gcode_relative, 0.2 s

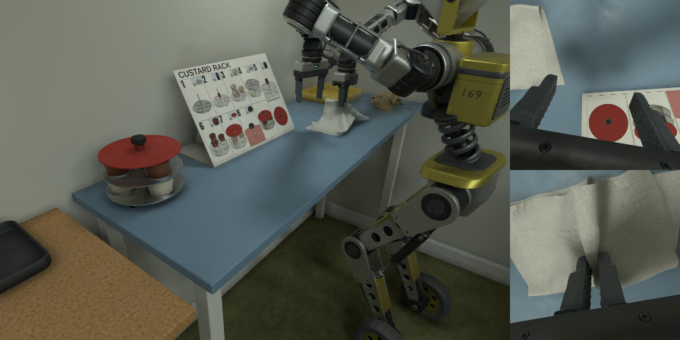R 398 -33 82, 0 0 -100, 15 -99 0, 10. L 389 180 147, 0 0 -100, 17 99 -1, 80. Base. Camera -344 1077 463, 66 -59 -46, -66 -75 0

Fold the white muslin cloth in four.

T1 G91 G1 X0.7 Y-0.5 Z12.8 A0.0 B0.0 C0.0 S5.9
